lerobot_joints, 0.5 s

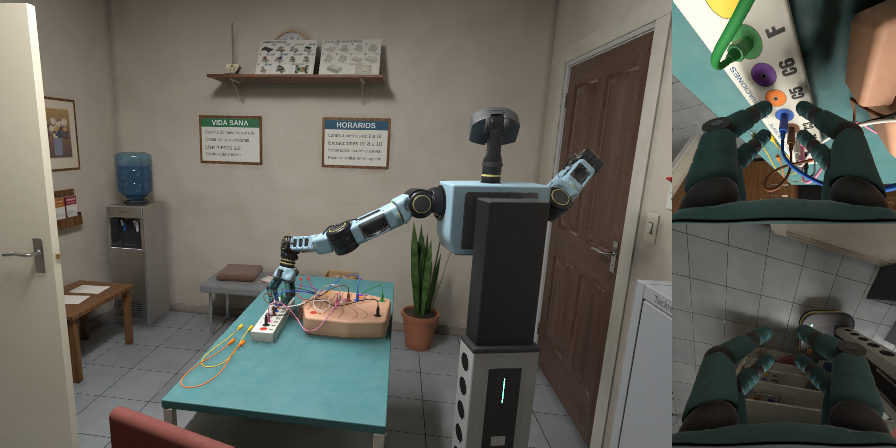R joints -37 132 9 124 -81 48 50, 372 -320 192, -2 -10 -99, -100 0 2, 24, tips 18 -20 131, 19 20 131, -19 20 131, -19 -20 131. L joints -3 62 5 58 48 -82 29, 282 701 76, -22 21 -95, -55 -83 -6, 24, tips 19 20 131, 19 -20 131, -19 -23 132, -19 23 132. Torso joints 826. Base. Camera -1316 643 693, 98 -10 -19, -9 -100 2
{"right_j1.pos": -37.3, "right_j2.pos": 132.4, "right_j3.pos": 8.6, "right_j4.pos": 124.3, "right_j5.pos": -81.3, "right_j6.pos": 48.5, "right_j7.pos": 49.6, "right_grip.pos": 21, "right_thumb_x.pos": 18.3, "right_thumb_y.pos": -19.6, "right_thumb_z.pos": 131.0, "right_index_x.pos": 18.6, "right_index_y.pos": 20.1, "right_index_z.pos": 131.2, "right_middle_x.pos": -18.6, "right_middle_y.pos": 20.1, "right_middle_z.pos": 131.3, "right_ring_x.pos": -18.6, "right_ring_y.pos": -19.6, "right_ring_z.pos": 131.2, "left_j1.pos": -3.3, "left_j2.pos": 62.3, "left_j3.pos": 4.9, "left_j4.pos": 58.1, "left_j5.pos": 48.1, "left_j6.pos": -81.6, "left_j7.pos": 29.4, "left_grip.pos": 21, "left_thumb_x.pos": 18.6, "left_thumb_y.pos": 20.0, "left_thumb_z.pos": 131.5, "left_index_x.pos": 18.6, "left_index_y.pos": -19.8, "left_index_z.pos": 131.2, "left_middle_x.pos": -18.6, "left_middle_y.pos": -22.8, "left_middle_z.pos": 131.5, "left_ring_x.pos": -18.6, "left_ring_y.pos": 23.1, "left_ring_z.pos": 131.8, "t1.pos": 826.4, "forward.pos": 0.0, "left.pos": 0.0, "turn_left.pos": 0.0}

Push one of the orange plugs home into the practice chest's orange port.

{"right_j1.pos": -37.4, "right_j2.pos": 132.4, "right_j3.pos": 8.6, "right_j4.pos": 124.3, "right_j5.pos": -81.4, "right_j6.pos": 48.4, "right_j7.pos": 49.7, "right_grip.pos": 21, "right_thumb_x.pos": 18.3, "right_thumb_y.pos": -19.7, "right_thumb_z.pos": 131.0, "right_index_x.pos": 18.6, "right_index_y.pos": 19.9, "right_index_z.pos": 130.8, "right_middle_x.pos": -18.6, "right_middle_y.pos": 20.3, "right_middle_z.pos": 131.1, "right_ring_x.pos": -18.6, "right_ring_y.pos": -19.5, "right_ring_z.pos": 131.2, "left_j1.pos": -19.4, "left_j2.pos": 67.7, "left_j3.pos": 28.2, "left_j4.pos": 77.8, "left_j5.pos": 53.8, "left_j6.pos": -96.5, "left_j7.pos": 37.1, "left_grip.pos": 21, "left_thumb_x.pos": 18.6, "left_thumb_y.pos": 20.1, "left_thumb_z.pos": 131.4, "left_index_x.pos": 18.6, "left_index_y.pos": -20.0, "left_index_z.pos": 131.2, "left_middle_x.pos": -18.6, "left_middle_y.pos": -20.2, "left_middle_z.pos": 131.3, "left_ring_x.pos": -18.6, "left_ring_y.pos": 20.4, "left_ring_z.pos": 131.5, "t1.pos": 826.6, "forward.pos": -0.1, "left.pos": -0.2, "turn_left.pos": 0.0}
